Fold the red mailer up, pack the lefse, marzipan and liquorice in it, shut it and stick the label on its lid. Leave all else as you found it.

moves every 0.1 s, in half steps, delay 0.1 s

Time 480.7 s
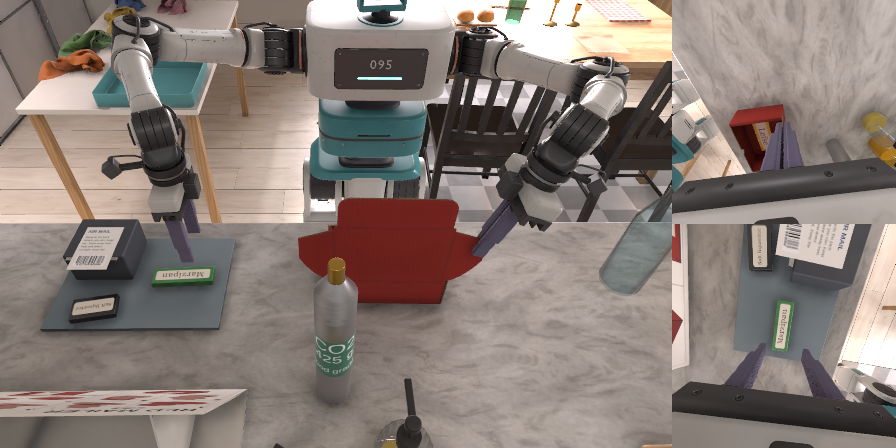C544 R427670405501600501493499600066e401597475 L565655391467595498502499400002e626606455

R478540486
R494522492
hold
hold
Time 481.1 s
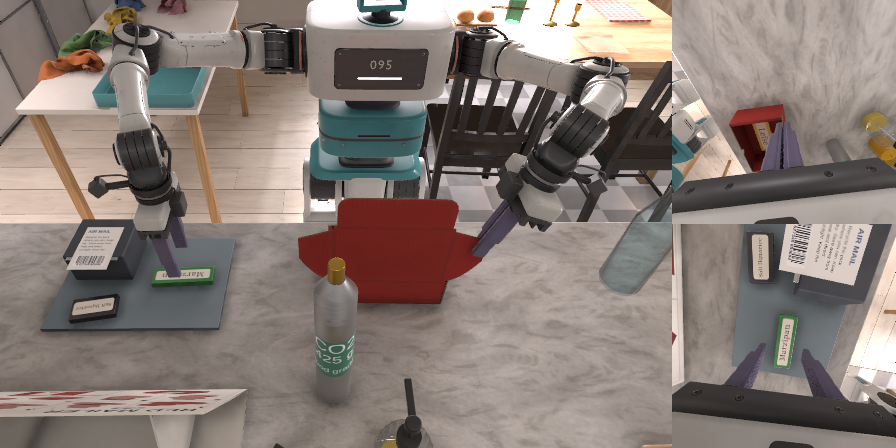C544 R423677402500600501493499600066e401601473 L565655391467595499502499400002e626606455

hold
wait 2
R501500502
hold
hold
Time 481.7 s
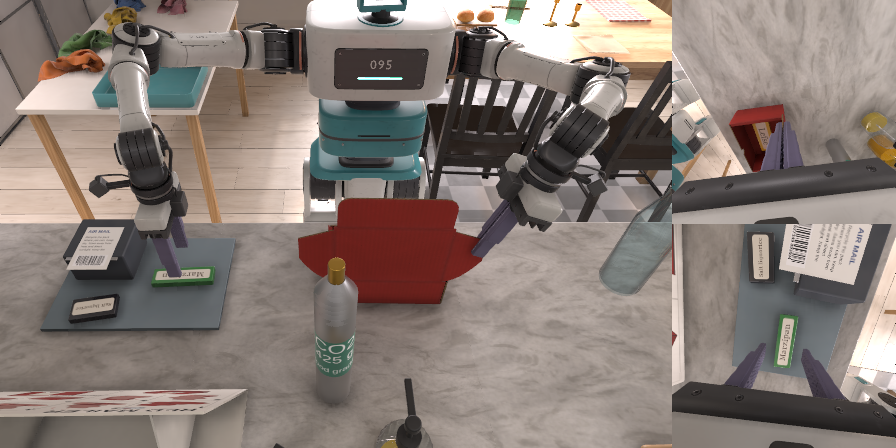C544 R423677402500600501493499600066e401601473 L565655391467595499502499400002e626606455

R499514503
R499534506500498500500
R499554506
R499566503
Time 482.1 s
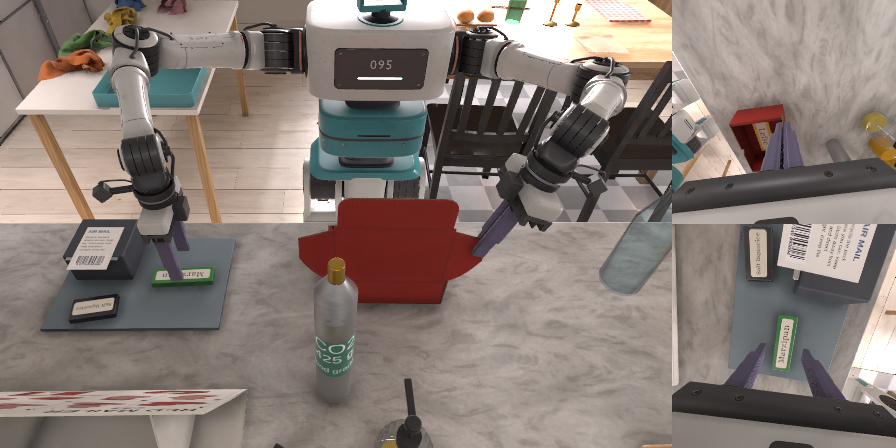C544 R423682403500600501492499600066e401602474 L565655391467595499502499400002e626606455

R499556503
R500536500500500500497e496528498
R500516500500500500496e496522501
Re498506501
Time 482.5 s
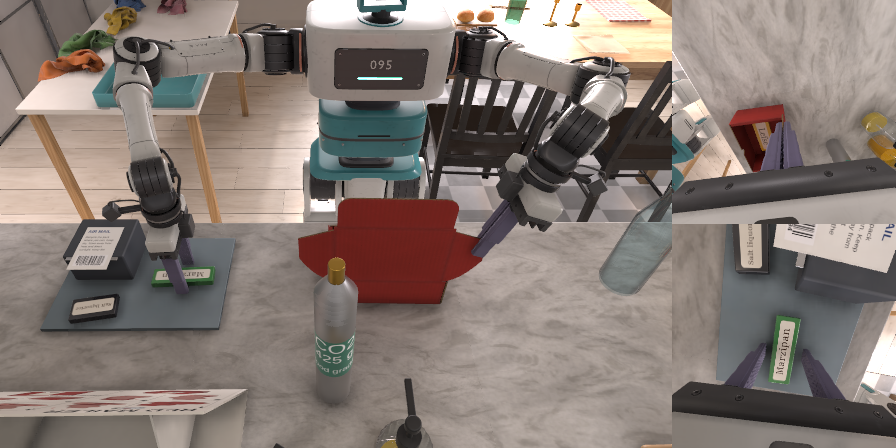C544 R423692404500600501492499600066e400607473 L565655391467595499502499400002e626606455

hold
R500500500500500500497
R500500500
R500500500500500500497
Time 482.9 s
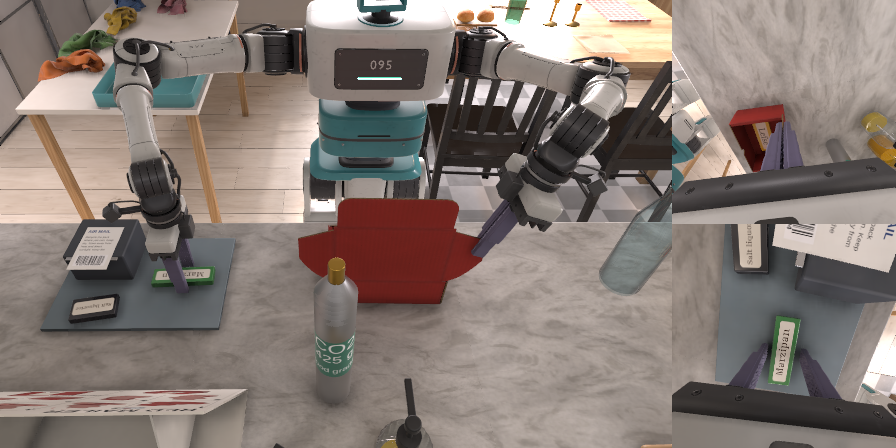C544 R423692404500600501492499600059e400608473 L565655391467595499502499400002e626606455

hold
R500500500500500500497
hold
R500500500500500500497
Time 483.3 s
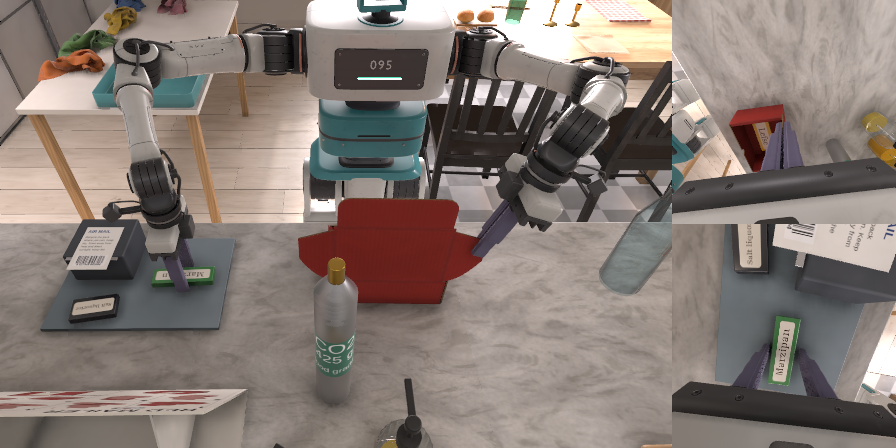C544 R423692404500600501492499600053e400608473 L565655391467595499502499400002e626606455

hold
R500500500500500500497
hold
R500500500500500500497
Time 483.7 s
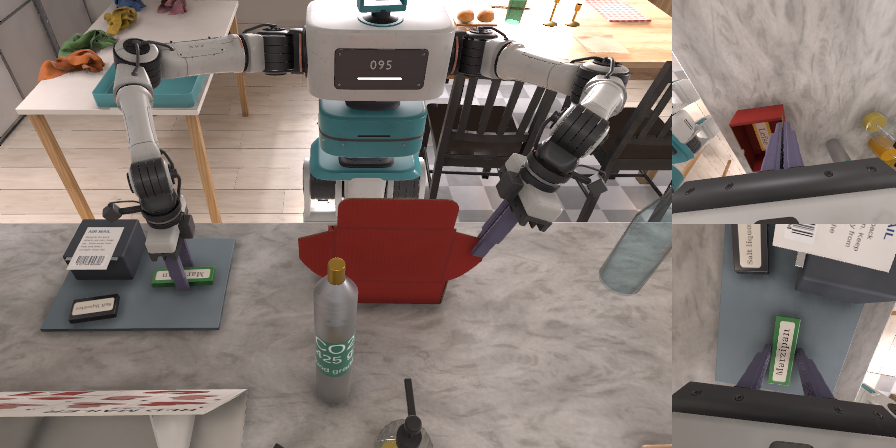C544 R423692404500600501492499600047e400608473 L565655391467595499502499400002e626606455

hold
R500500500500500500497
hold
R500500500500500500497
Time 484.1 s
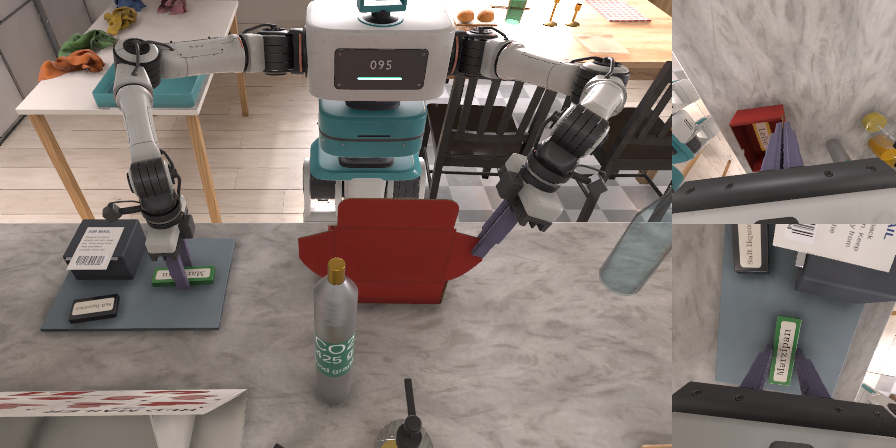C544 R423692404500600501492499600040e400608473 L565655391467595499502499400002e626606455

hold
R500496500
R502470499
R504438499
R512402499
R524384503
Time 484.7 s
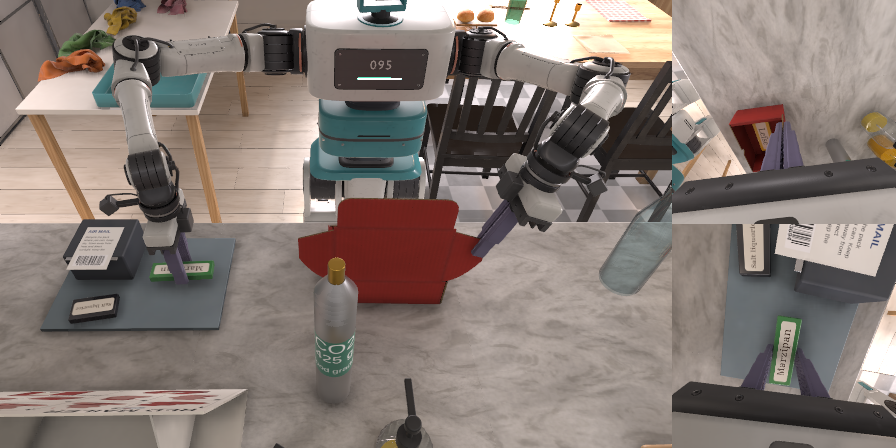C544 R423686404500600501492499600040e400606473 L565655391467595499502499400002e626606455

R565410514500502500500e512462497
R606452525e518466488
R628480532501504502500e526472475
R632494532e534478465
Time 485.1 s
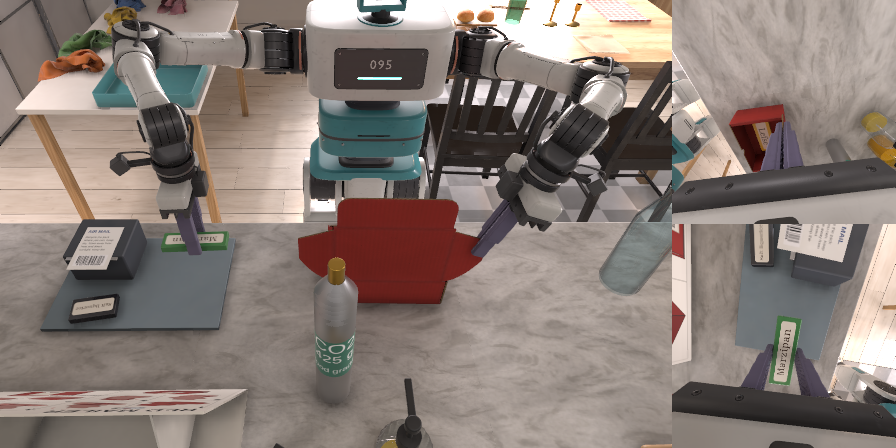C544 R437667406500600500493500600040e402599473 L565655391467595499502499400002e626606455

R636500526502504499500e546474457
R638502518501504497500
R638500508501504497500
R638500501501504497500
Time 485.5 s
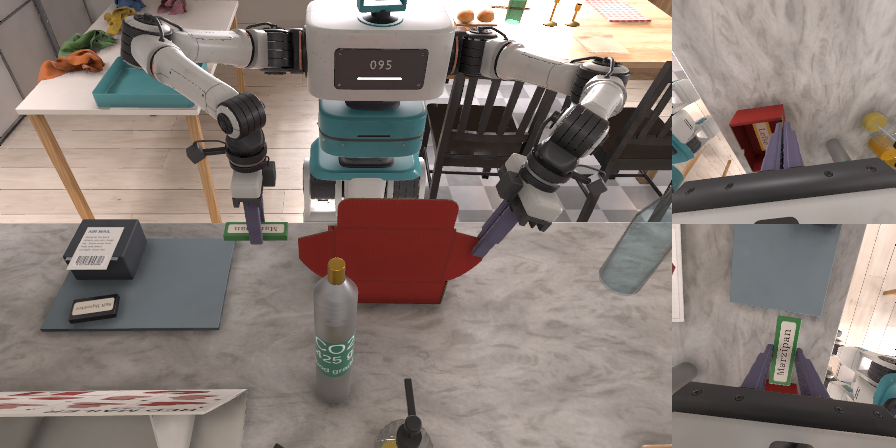C544 R466666412499600501496499600040e412593464 L565655391467595499502499400002e626606455

R639500498499504498500e596480442
R638500497499504498500e604482447
R638500497e608490453
R638504497e613500460
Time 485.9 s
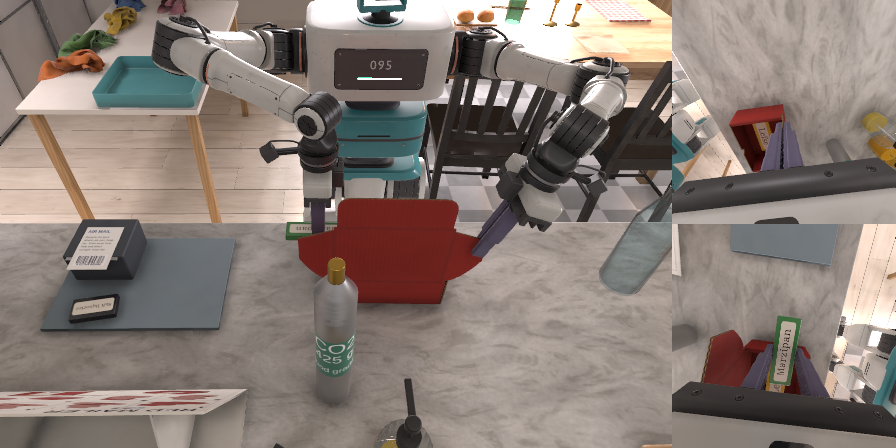C544 R496666412499600501500499600040e433589451 L565655391467595499502499400002e626606455

R626522497e609512468
R609548497
R565578497
R522596497
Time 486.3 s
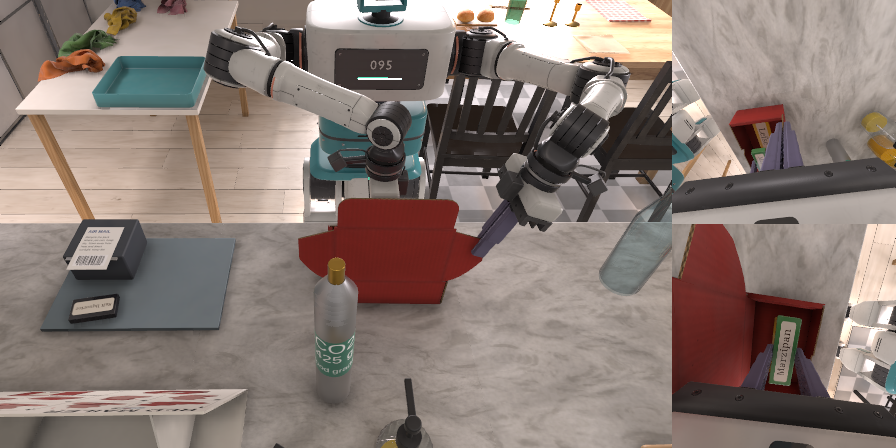C544 R524672412500600501500499600040e457592443 L565655391467595499502499400002e626606455

R499586496
R497562499
R498532501
hold
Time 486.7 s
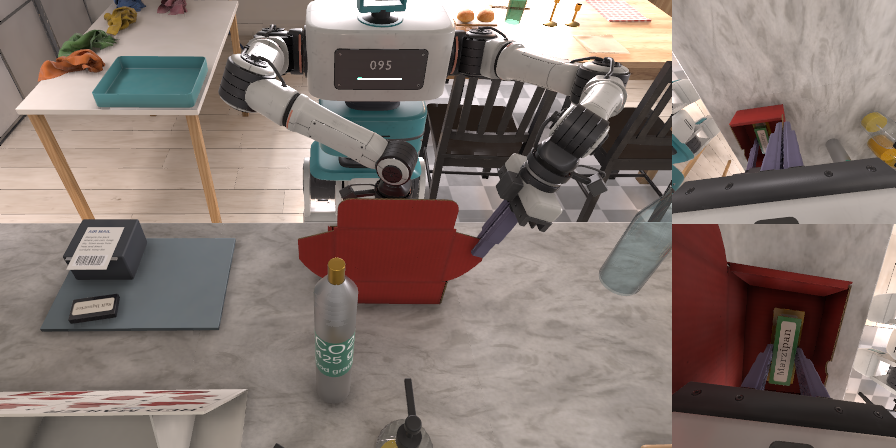C544 R527689412500600501500499600040e461601440 L565655391467595499502499400002e626606455

R499500498
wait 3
R499500498
R499500498
hold
hold
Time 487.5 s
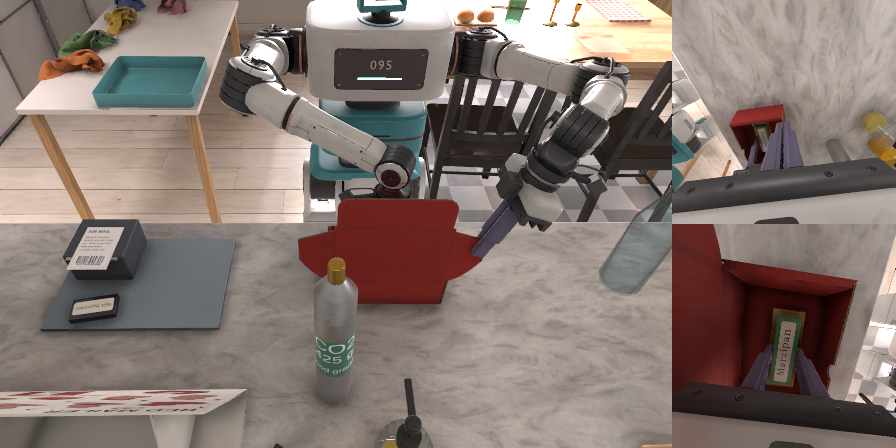C544 R527691412500600500500500600040e461601440 L565655391467595498502499400002e626606455

R500502500500500500516
hold
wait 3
R500500500
R500494500
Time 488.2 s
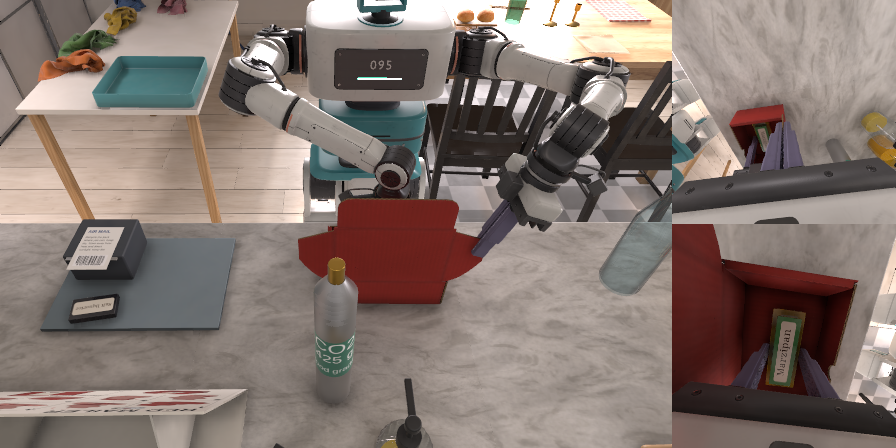C544 R527691412500600500500500600056e461601440 L565655391467595499502499400002e626606455

R500470500
R497438499
R480404499e478446517
R455392501500502500500
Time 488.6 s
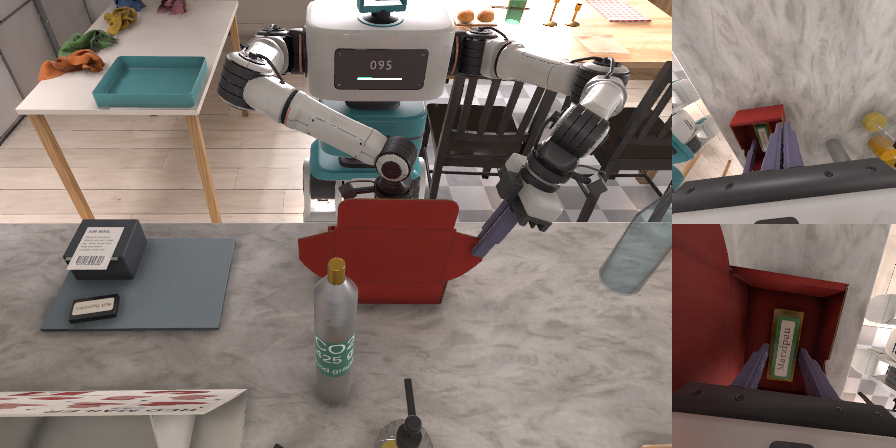C544 R527684412500600500500500600056e460598441 L565655391467595499502499400002e626606455

R415422502499516498500
R377466501498532497500
R357492500498542497500
R356500501499544496540e379498557
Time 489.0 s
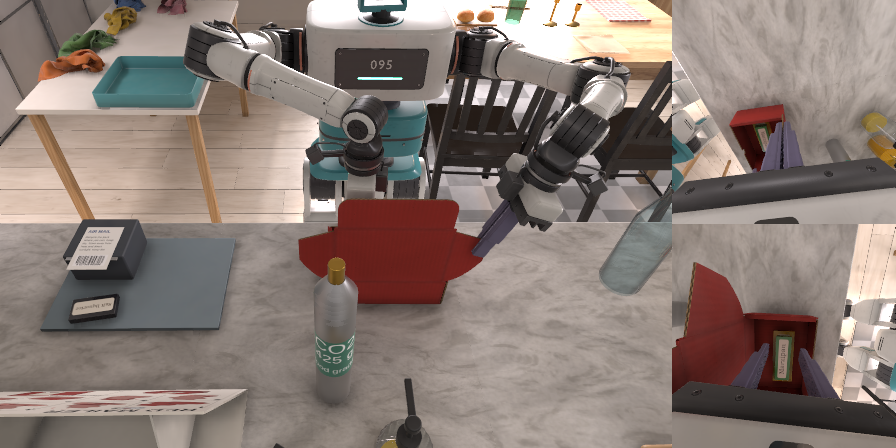C544 R509667412502600498512501599056e442589447 L565655391467595498502499400002e626606455

R357500502498544497540
R357500502498544497540
R357502495498544497540
R358502487498544497534e422524570
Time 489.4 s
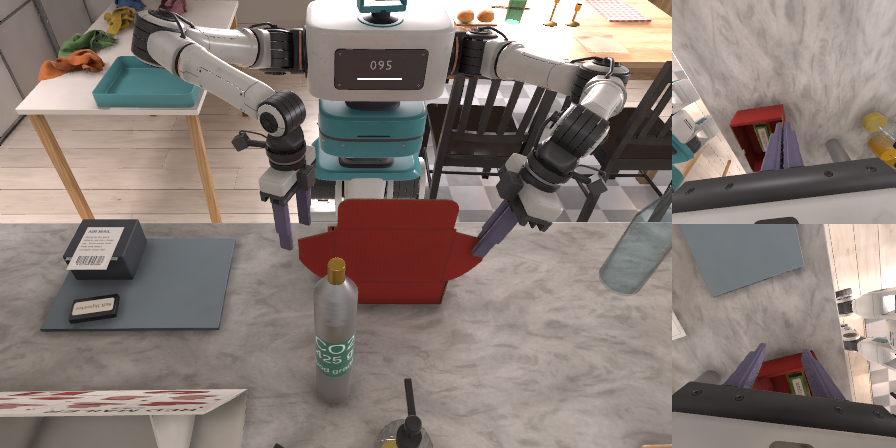C544 R477667412505600495544502590077e416590462 L565655391467595498502499400002e626606455

R361502473496546498500e440520562
R364502459496546498500
R365504454498544497500
R364504449498544497500
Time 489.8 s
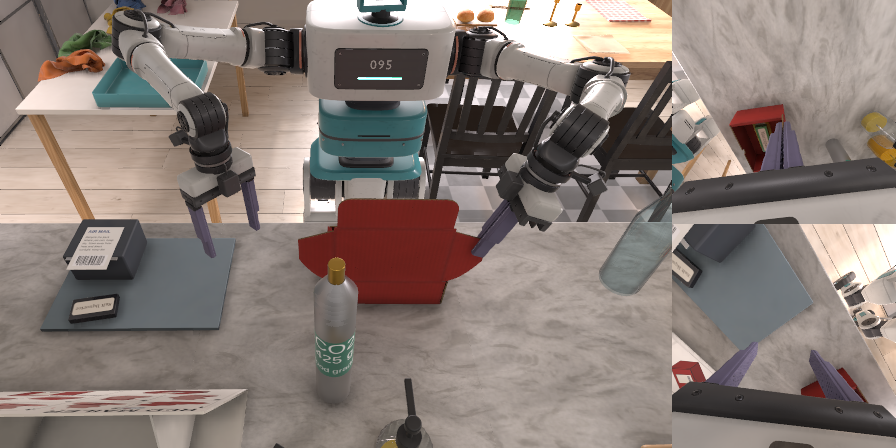C544 R447667406506599491572502569096e401596475 L565655391467595498502499400002e626606455

R366502448496544498500
R368502447494544499500e497508502
R368502447494544499500e505504489
R369500446495542496500e514506474
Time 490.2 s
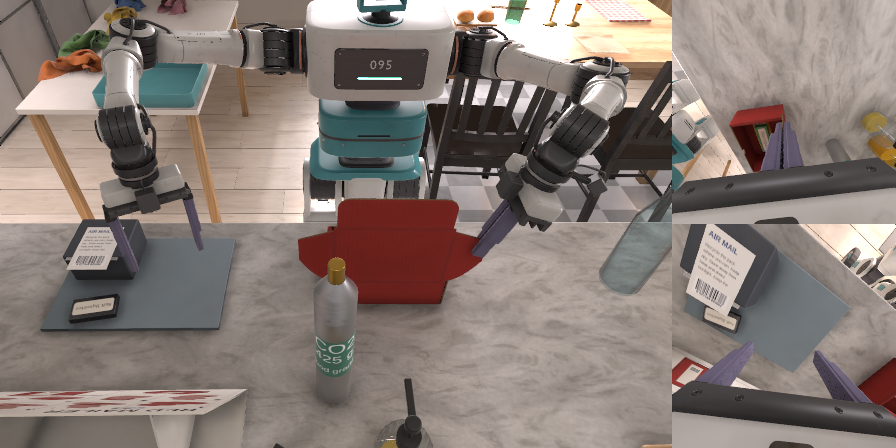C544 R417668395506599487591500542111e398600478 L565655391467595498502499400002e626606455

R380502451496528498500
R396502457497512502500
R418500464
R441500473
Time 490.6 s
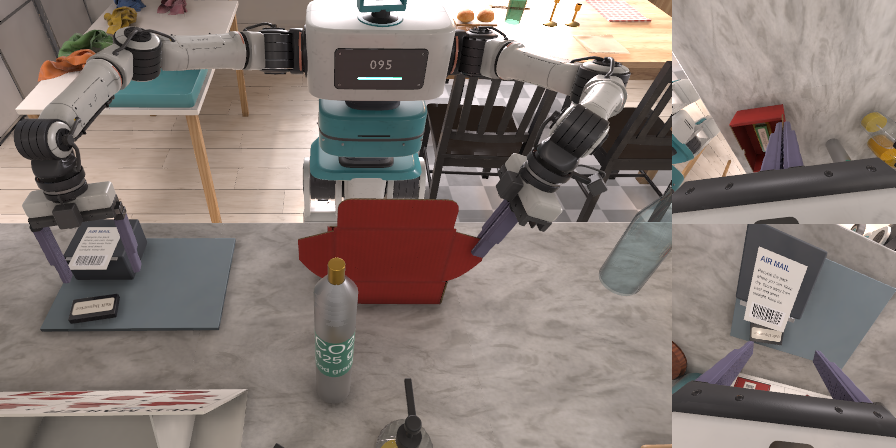C544 R391669385505598483598498521111e403603470 L565655391467595498502499400002e626606455

R469500482
hold
hold
R501500497500500500500
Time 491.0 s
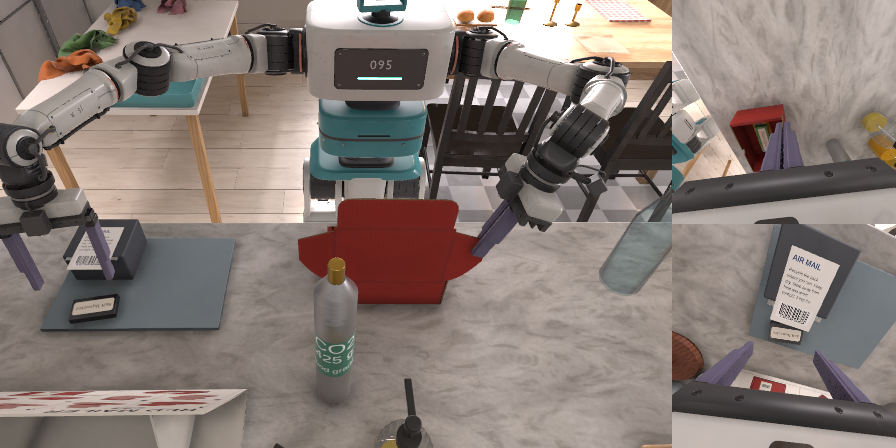C544 R383669382504598483598499521111e408605463 L565655391467595499502499400002e626606455

R501500497
hold
hold
hold
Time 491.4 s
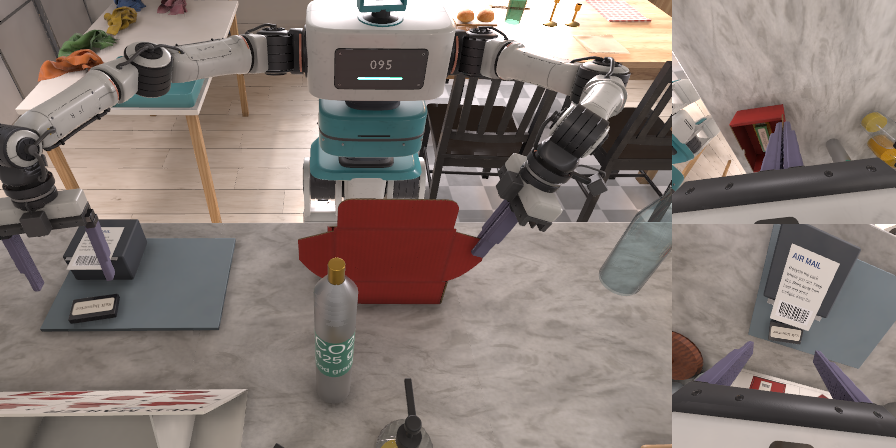C544 R383669382504598483598499521111e409605462 L565655391467595499502499400002e626606455

hold
R501498502
hold
hold
hold
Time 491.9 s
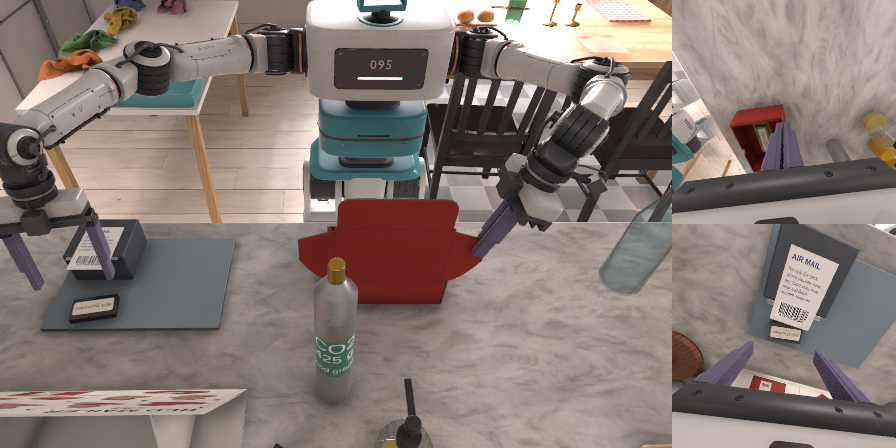C544 R383668382504598483598499521111e408605463 L565655391467595499502499400002e626606455

R502516503
R502534506
R500552507
R502566506500498500500
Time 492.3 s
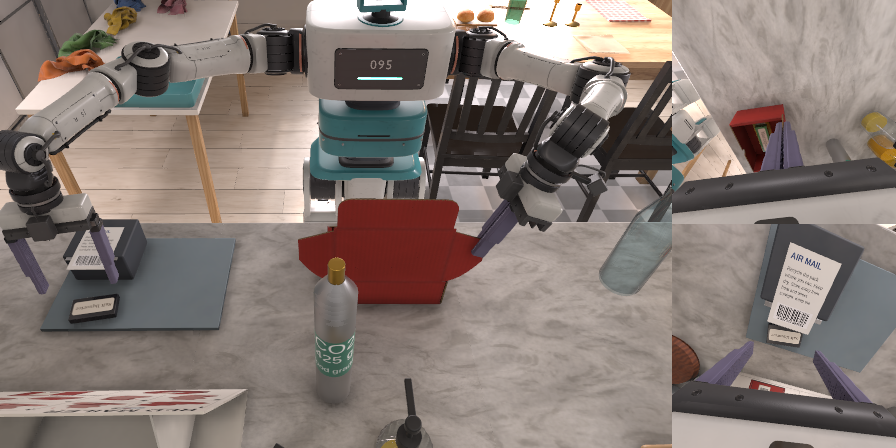C544 R383673383504598483598499521111e407606464 L565655391467595499502499400002e626606455

R502574503
R501570502
R500554500
R500534500500500500497
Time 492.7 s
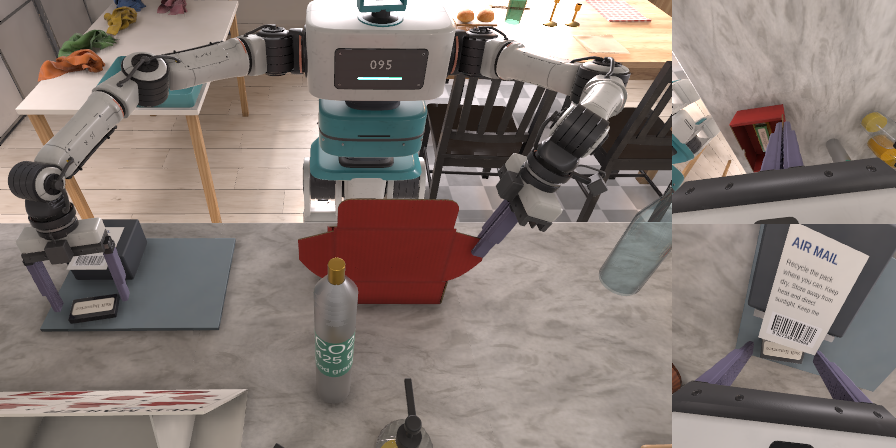C544 R383689383505598483598499522111e405612465 L565655391467595499502499400002e626606455

R500516500
R500504500500500500496
hold
R500500500500500500497
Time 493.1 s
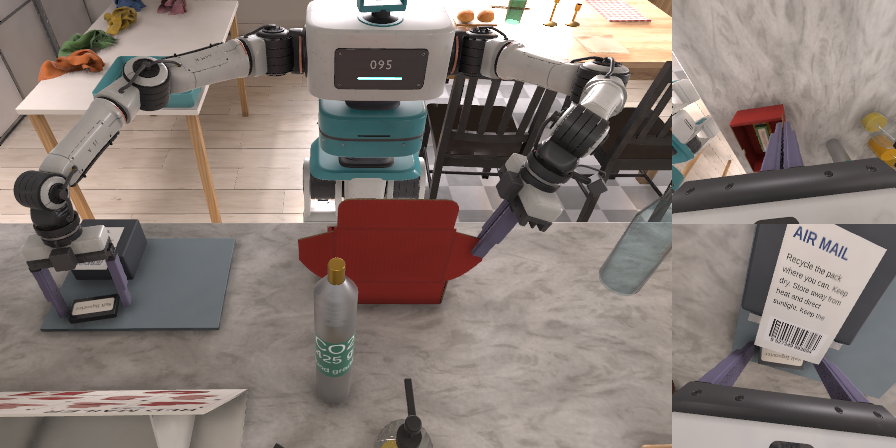C544 R383692383505598483598499522107e405614465 L565655391467595499502499400002e626606455

hold
R500500500500500500497
hold
R500500500500500500497
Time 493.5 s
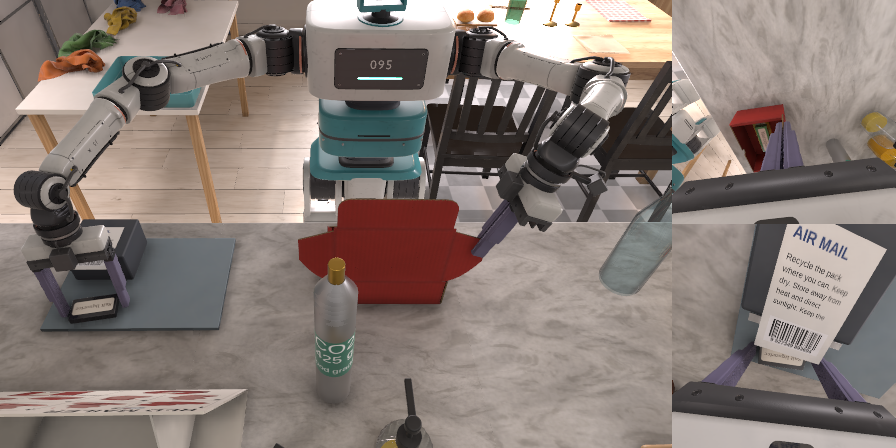C544 R384692383505598483598499522101e405614465 L565655391467595499502499400002e626606455

hold
R500500500500500500497
hold
R500500500500500500497
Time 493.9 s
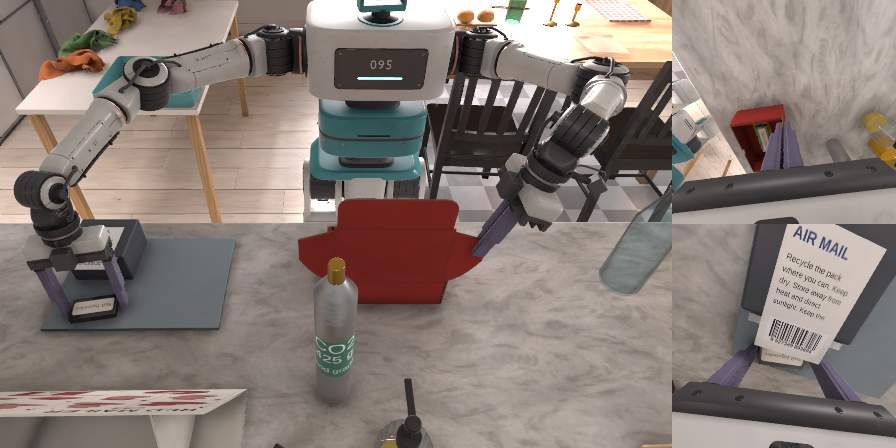C544 R384692383505598483598499522095e405614465 L565655391467595499502499400002e626606455

hold
R500500500500500500497
hold
R500500500500500500497
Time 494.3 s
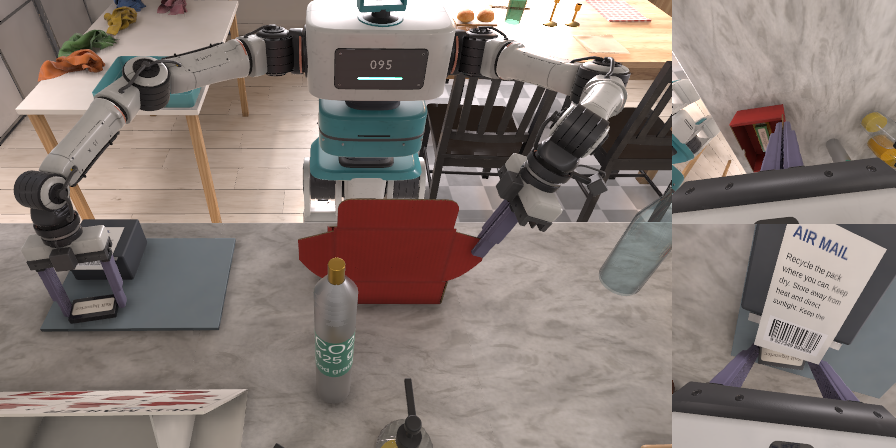C544 R384692383505598483598499522089e405614465 L565655391467595499502499400002e626606455

hold
R500500500500500500497
hold
R500494500
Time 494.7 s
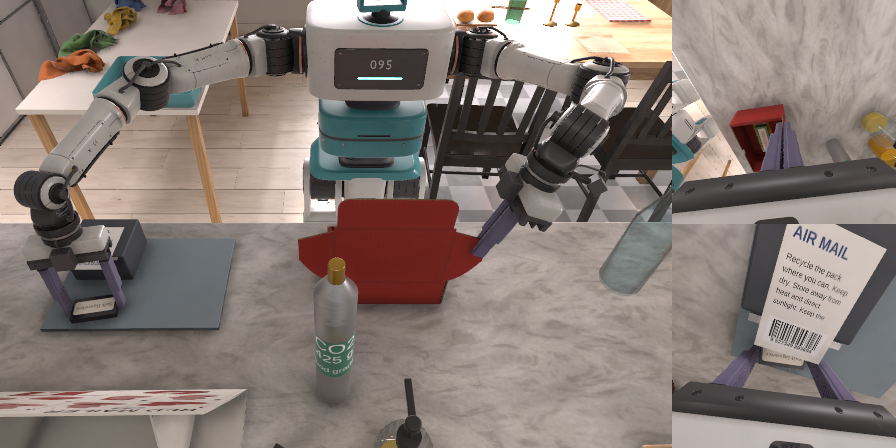C544 R384692383505598483598499522085e405614465 L565655391467595499502499400002e626606455

R499472498
R501442497
R507406496
R515386497e507448507
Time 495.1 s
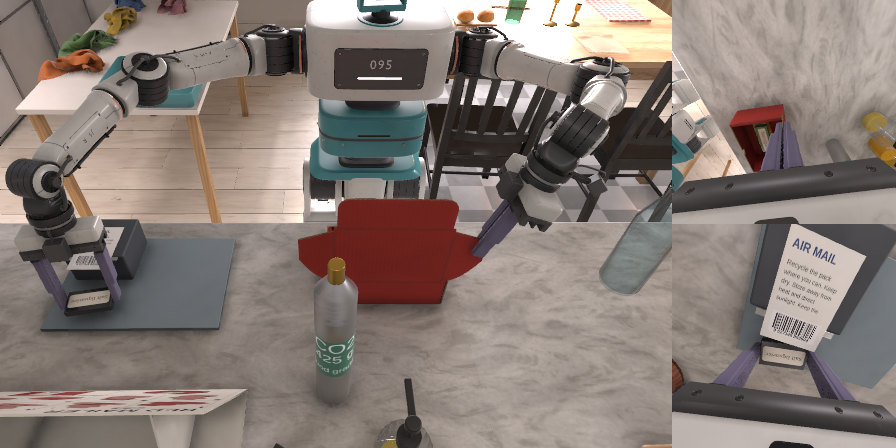C544 R384683383505598483598499522084e405612465 L565655391467595499502499400002e626606455

R544414511500502500500e489448529
R571456527500504500500
R588480534500504500500
R609492540502506499500
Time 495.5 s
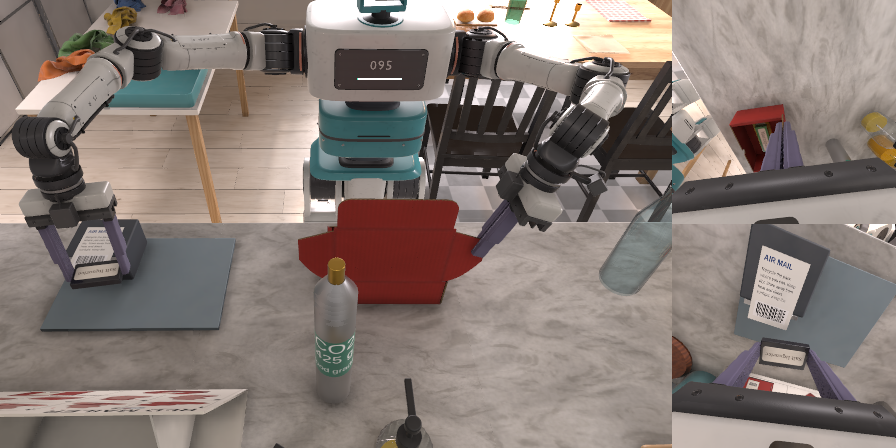C544 R395667386504598482598500520084e402602471 L565655391467595499502499400002e626606455

R622498545502508499500e477502537
R626500548502508499500
R626500548501508497500
R626502548501508497500
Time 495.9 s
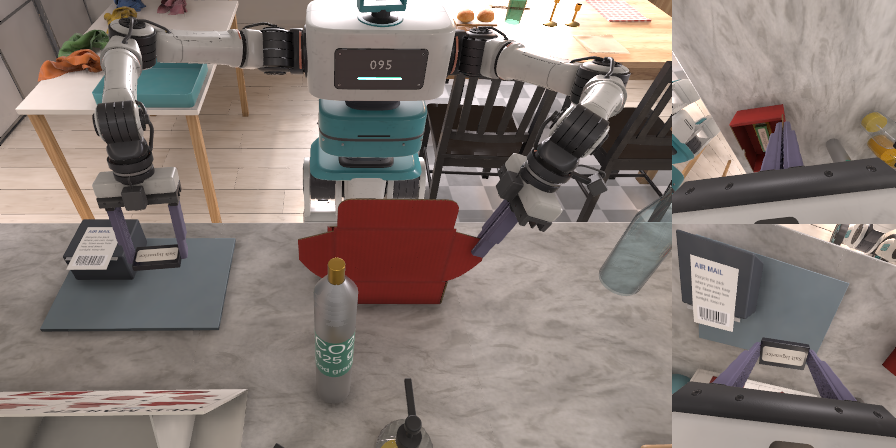C544 R421666396502598482599500514084e397601479 L565655391467595499502499400002e626606455

R626502548502508499500
R629500548502508499500e520474479
R629500545501508497500e529466471
R629502538501508497500
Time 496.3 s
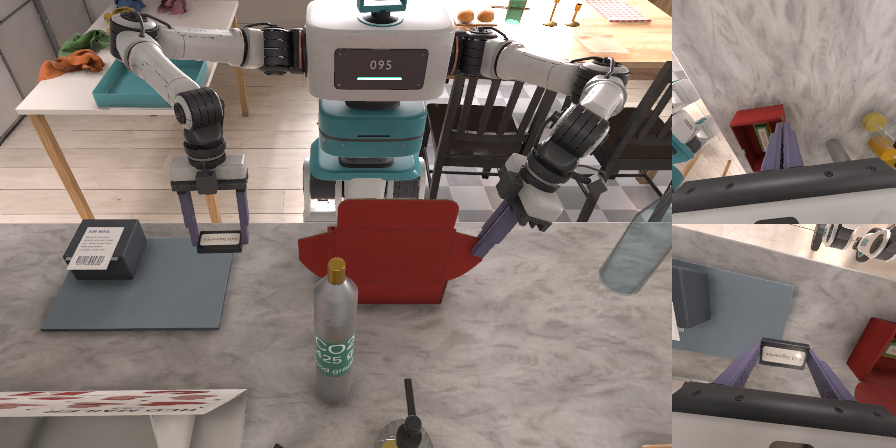C544 R449666407501598482600500508084e400597478 L565655391467595499502499400002e626606455

R632502527502508499500
R633502514502506499500
R635500503501506497500e588466431
R634500499e599468436
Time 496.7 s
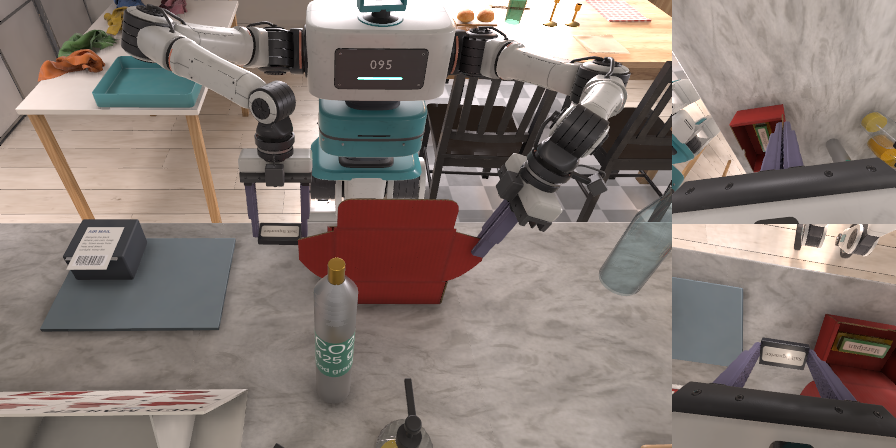C544 R477666412500598482600500502084e412590465 L565655391467595499502499400002e626606455

R634500499e604478440
R633500497e608486446
R631502498e612492456
R630514499
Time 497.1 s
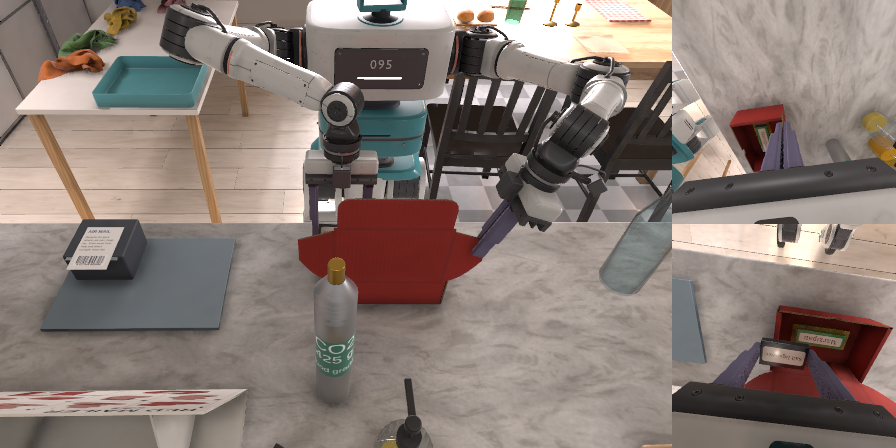C544 R507666411500598483600500501084e436584452 L565655391467595499502499400002e626606455

R610534498
R567568499
R528584498
R505576497
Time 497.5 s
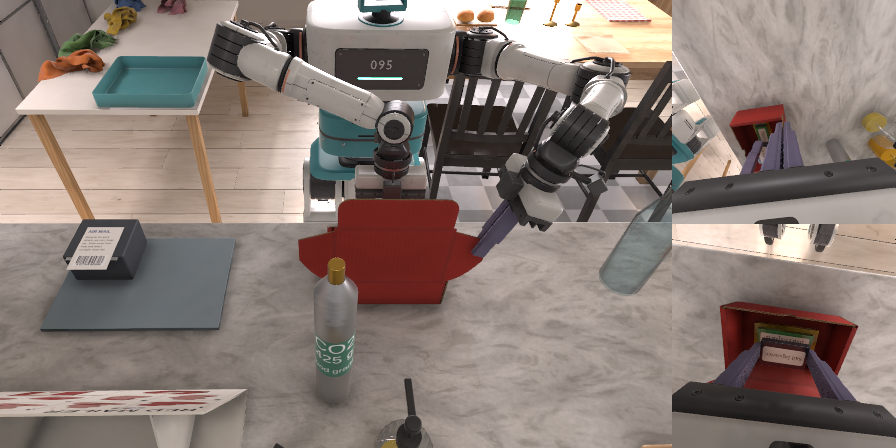C544 R527677412500599483600500501084e457588445 L565655391467595499502499400002e626606455

R499550498
R498524501
hold
hold
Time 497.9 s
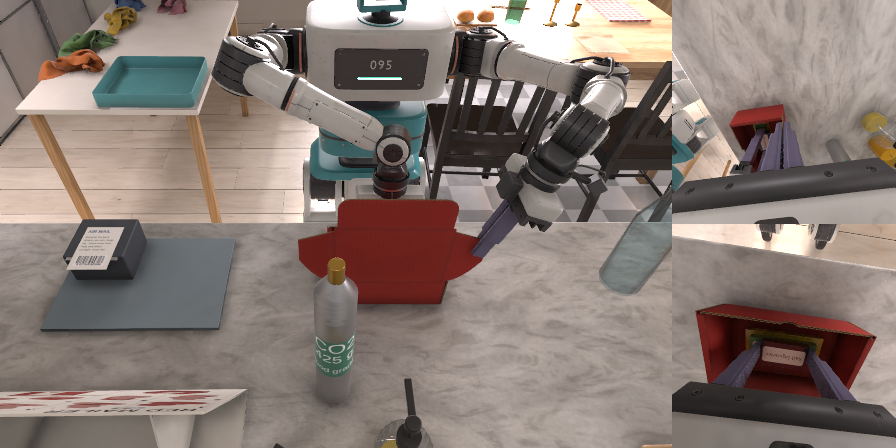C544 R527686411501598482600499501084e459593442 L565655391467595499502499400002e626606455

hold
hold
R499500498500500500517
hold
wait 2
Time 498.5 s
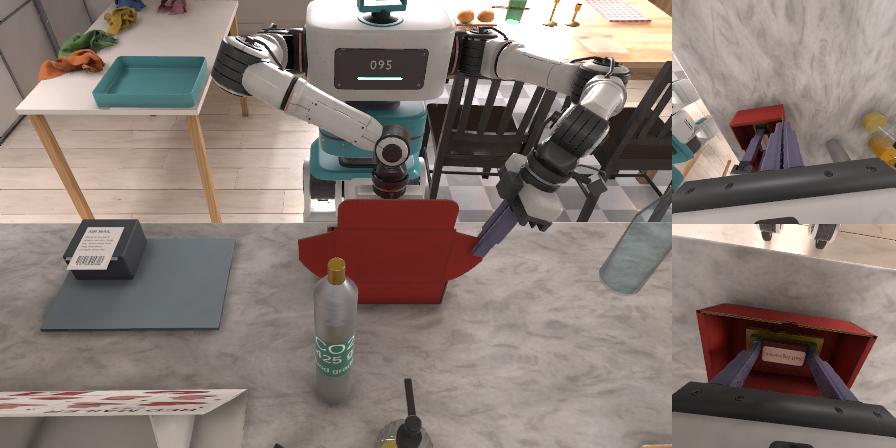C544 R527686411501598482600499501099e458593442 L565655391467595498502499400002e626606455

R500498500
R500488500
R500472500
R500454500
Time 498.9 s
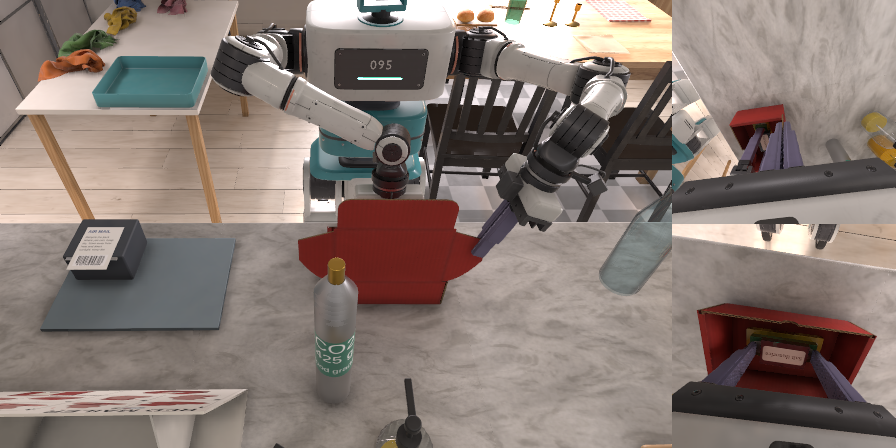C544 R527685411501598482600499501101e458593443 L565655391467595498502499400002e626606455

R501440502
R500432500
R502432499500498500460e498466516
R508432497498486501460
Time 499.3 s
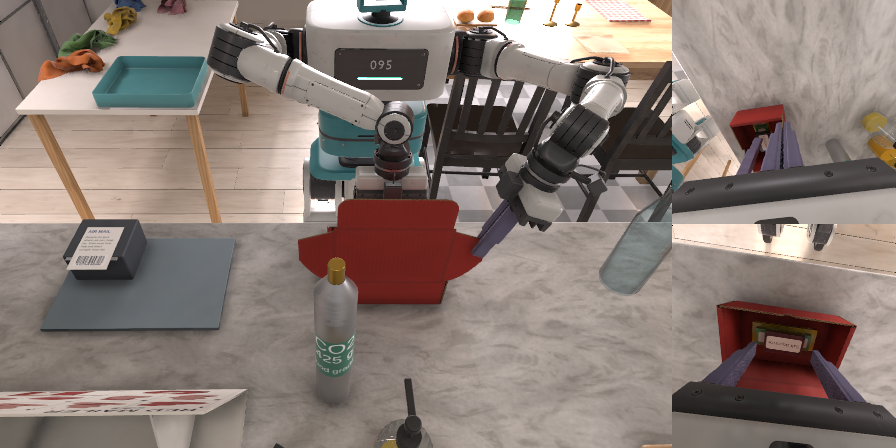C544 R527673411501598482600499501101e457588445 L565655391467595498502499400002e626606455

R511432498494470502460
R512434497491458501460
R512434497489452502460
R514434495489450502460
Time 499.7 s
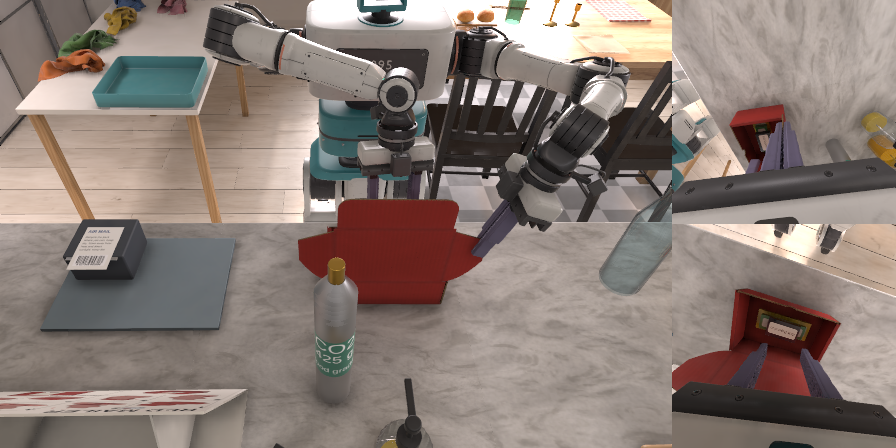C544 R529658411504598479598500521061e455582448 L565655391467595498502499400002e626606455

R514434495489448502460
R513434494489448502464
R513434494489450502500
R516434494489450502500
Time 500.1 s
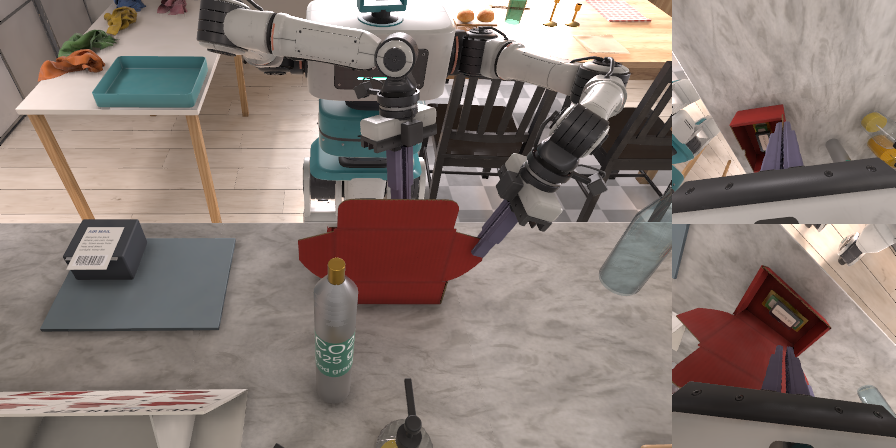C544 R532643410512596474582505557000e452579450 L565655391467595498502499400002e626606455

R514434495488448503500
R514434495487448502500
R514434493488450501500
R515440483489450502500
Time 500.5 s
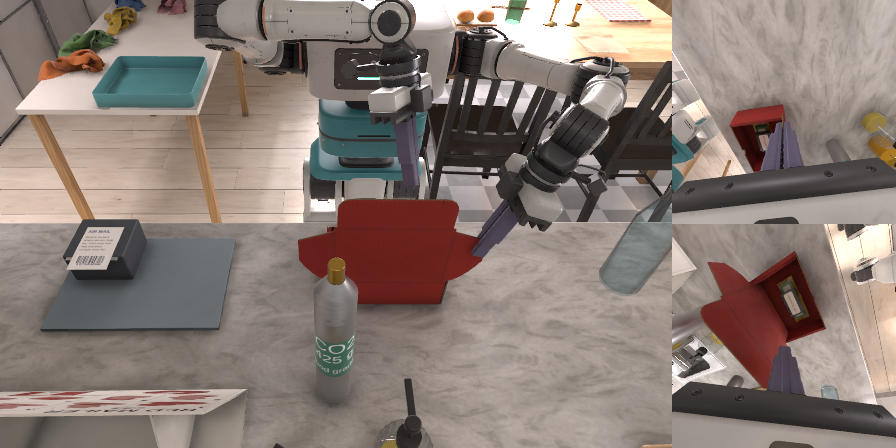C544 R535629409521594472554513583000e450577451 L565655391467595498502499400002e626606455

R519450471489450502500
R522468454489448502500
R520484441489450502500
R519494434491462501500
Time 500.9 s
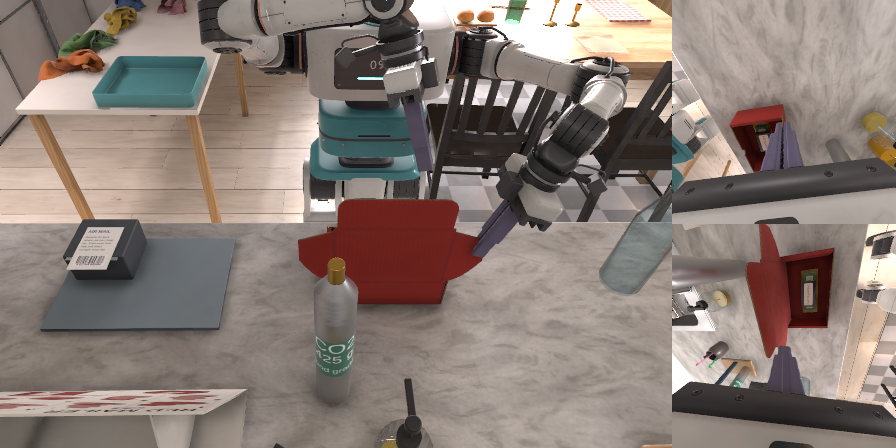C544 R539617402530592474519520596000e454579450 L565655391468595498502499400002e626606455

R519498434493476500500
R519508439496488501500
R517522443
R512542461
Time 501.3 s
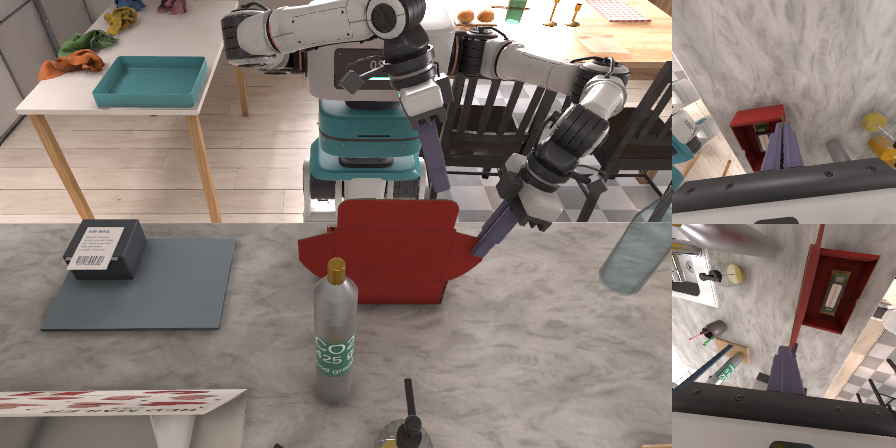C544 R543617388535591478498524597000e464583447 L565655391467595498502499400002e626606455

R504556485
R498548518
R499526549e449494503
R499512559
